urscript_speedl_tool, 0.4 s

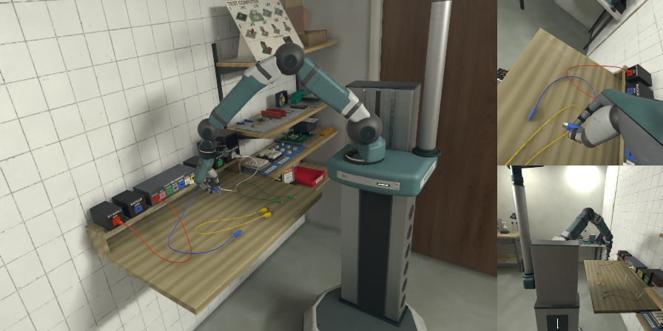R -191 604 1182, 35 89 30, -81 45 -37, 0, tips 15 36 125, 16 57 125, 7 44 68. Base. Camera 1589, -4 40 91, 99 11 0

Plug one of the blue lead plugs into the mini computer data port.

speedl(in_tool([-0.016, 0.004, 0.008, -0.26, 0.31, 0.63]), a=5)
rq_move(254)
set_thumb([0.000, 0.000, 0.000])
set_index([0.000, 0.000, 0.000])
set_middle([0.000, 0.000, 0.000])
set_base([0.000, 0.000, 0.000])
